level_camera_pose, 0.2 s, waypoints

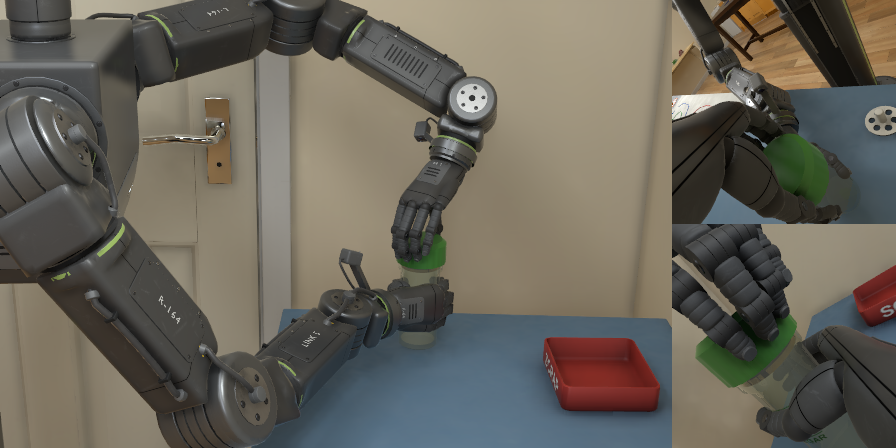R 124 568 1343, 11 16 98, 99 -1 -11, 28, tips 15 14 103, 18 55 104, 3 53 105, -10 60 102, -23 68 92. L 116 501 1325, 0 100 0, 64 0 77, 61, tips 11 -2 105, 18 -75 105, 3 -77 105, -10 -73 102, -23 -73 92. Base. Camera 1466, 0 34 94, 100 -1 0
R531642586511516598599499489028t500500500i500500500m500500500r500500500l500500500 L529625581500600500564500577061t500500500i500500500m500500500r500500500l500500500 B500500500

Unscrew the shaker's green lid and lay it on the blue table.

R531643586511516598599500489011t500526495i499483495m500490496r500494498 L529625581500600500548500588045t504464495i499519498m500512499r500506500
